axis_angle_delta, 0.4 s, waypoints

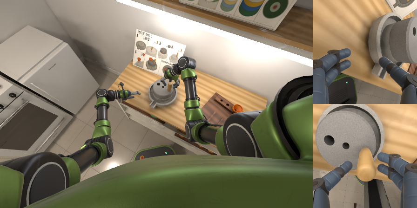R 544 -196 199, 1 -1 -100, -37 -93 1, 44, tips 0 -31 145, 12 30 147, -12 30 146. L 564 51 112, 27 -61 -74, -21 -79 57, 49, tips 0 34 145, 12 -33 146, -12 -33 147. Base. Camera 93 -12 947, 40 -8 -91, -20 -98 0

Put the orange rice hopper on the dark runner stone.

right position: -1.2 -0.7 5.7; rotation: 0.54 -0.84 0.09 0.1; gripper: 8.6; thumb: 0.0 -2.0 0.0; index: 0.0 1.9 0.0; middle: 0.0 2.0 0.0
left position: 0.0 0.0 0.0; gripper: 4.9; thumb: 0.0 0.0 0.0; index: 0.0 0.0 0.0; middle: 0.0 0.0 0.0
base: 0.1 0.0 0.0
